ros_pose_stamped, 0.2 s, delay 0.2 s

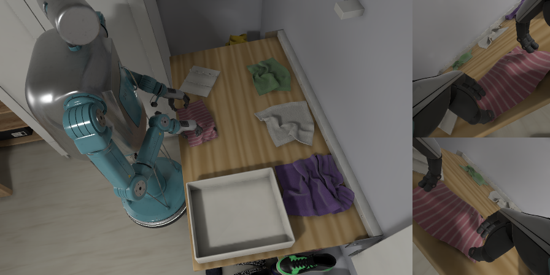R 324 -49 830, 4 5 -100, 99 13 5, 35, tips 15 20 125, 21 71 125, 4 71 125. L 296 126 830, 5 -5 -100, -99 -11 -4, 36, tips 15 -20 125, 21 -71 126, 4 -71 125. Base. Camera 372 -790 1915, 1 55 -84, 98 -18 -11
right_pose: {position: {x: 0.3240, y: -0.0487, z: 0.8303}, orientation: {x: -0.658, y: -0.752, z: -0.033, w: 0.003}}
right_gripper: {position: 0.0355}
right_thumb: {thumb_x: 0.0154, thumb_y: 0.0202, thumb_z: 0.1246}
right_index: {index_x: 0.0208, index_y: 0.0707, index_z: 0.1251}
right_middle: {middle_x: 0.0043, middle_y: 0.0705, middle_z: 0.1251}
left_pose: {position: {x: 0.2965, y: 0.1264, z: 0.8303}, orientation: {x: 0.743, y: -0.669, z: 0.035, w: 0.003}}
left_gripper: {position: 0.0362}
left_thumb: {thumb_x: 0.0155, thumb_y: -0.0197, thumb_z: 0.1247}
left_index: {index_x: 0.0207, index_y: -0.0709, index_z: 0.1257}
left_middle: {middle_x: 0.0043, middle_y: -0.0709, middle_z: 0.1254}
base: {forward: 0.0000, left: 0.0000, turn_left: 0.000}

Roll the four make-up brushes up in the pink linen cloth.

right_pose: {position: {x: 0.3242, y: -0.0495, z: 0.8212}, orientation: {x: -0.658, y: -0.752, z: -0.032, w: 0.007}}
right_gripper: {position: 0.0282}
right_thumb: {thumb_x: 0.0154, thumb_y: 0.0262, thumb_z: 0.1241}
right_index: {index_x: 0.0208, index_y: 0.0678, index_z: 0.1251}
right_middle: {middle_x: 0.0043, middle_y: 0.0687, middle_z: 0.1251}
left_pose: {position: {x: 0.2961, y: 0.1257, z: 0.8214}, orientation: {x: 0.743, y: -0.669, z: 0.030, w: 0.004}}
left_gripper: {position: 0.0208}
left_thumb: {thumb_x: 0.0155, thumb_y: -0.0277, thumb_z: 0.1232}
left_index: {index_x: 0.0207, index_y: -0.0642, index_z: 0.1242}
left_middle: {middle_x: 0.0043, middle_y: -0.0676, middle_z: 0.1249}
